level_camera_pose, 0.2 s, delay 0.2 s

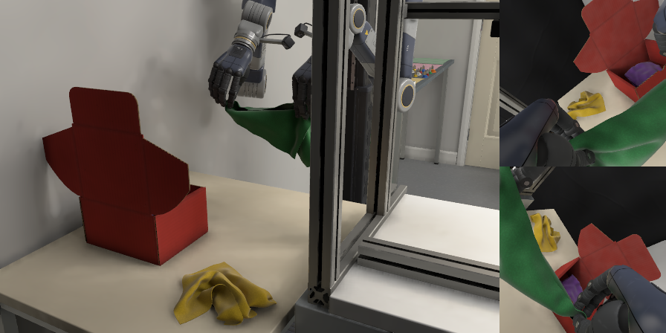R -56 270 1216, -27 96 -1, -26 -9 -96, 1, tips 15 42 122, 21 56 124, 4 59 124, -12 55 122, -28 57 109. L 112 273 1113, -12 99 -1, 61 8 79, 0, tips 15 -38 126, 22 -52 126, 3 -49 126, -13 -47 121, -28 -49 110. Base. Camera 549, -1 34 94, 100 3 0
R486568554473596499474491404001t500500500i500500500m500500500r500500500l500500500 L528568528488599499561508579000t500500500i500500500m500500500r500500500l500500500 B500500500

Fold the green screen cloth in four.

R483567550477597511473505404000t501501500i500499500m500501500 L525568524496600509562495578000t501485496i499508497m500505498r500499501
